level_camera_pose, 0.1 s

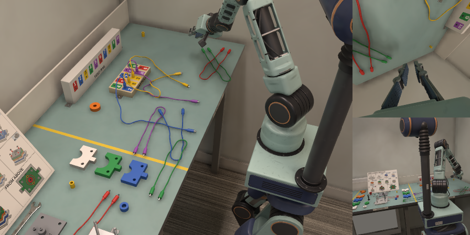R 76 865 1471, -35 62 70, -91 -41 -9, 22. Base. Camera 1928, 0 68 74, 100 0 0
R519716618465562570409459491022 B500500500

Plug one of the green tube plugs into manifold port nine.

R527722623469559574405481475048
